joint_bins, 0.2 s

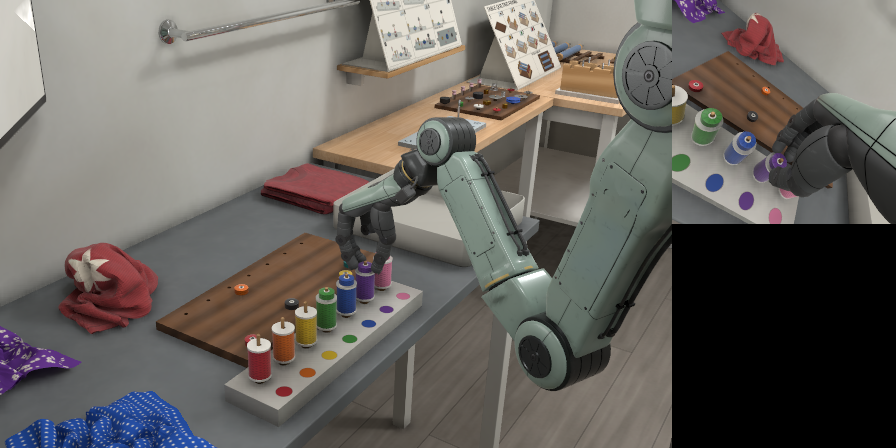R joints -3 10 125 15 -99 -17, 556 93 111, 0 0 -100, 89 46 0, 19, tips 19 36 149, 31 74 150, 8 73 150, -13 52 68. Torso joints 570. Base. Camera -435 684 701, 80 -43 -41, -47 -88 1

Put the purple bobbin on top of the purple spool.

128 129 128 128 126 128 44 128 127 128 128 129 128 128 129 128 128 128 128 128 128 128 128
